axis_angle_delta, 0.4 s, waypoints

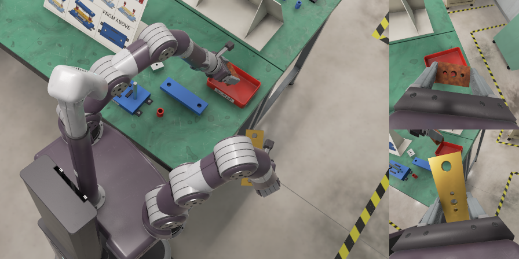R 405 -228 275, 46 46 -76, 71 -70 0, 56. L 631 74 188, 63 -20 -75, -31 -95 0, 76. Base. Camera -300 -459 1802, 37 25 -89, 72 -69 11

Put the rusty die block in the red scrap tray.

right position: -0.1 0.0 0.2; rotation: 0.64 -0.77 -0.05 0.2; gripper: 4.6
left position: 6.0 0.1 -8.8; rotation: -0.26 -0.97 0.00 0.2; gripper: 6.6
base: 0.0 0.0 0.0
